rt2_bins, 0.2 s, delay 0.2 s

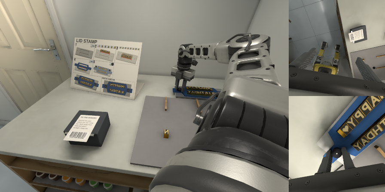R 286 -692 896, 0 0 -100, -99 11 0, 27. L 401 -42 1276, 0 0 -100, 0 -100 0, 110. Base. Head -55 35. Camera 91 -72 1281, 47 -67 -58, -82 -58 0

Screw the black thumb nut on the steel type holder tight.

0 128 128 128 128 129 41 218 128 128 128 128 128 128 0 128 128 128 128 128
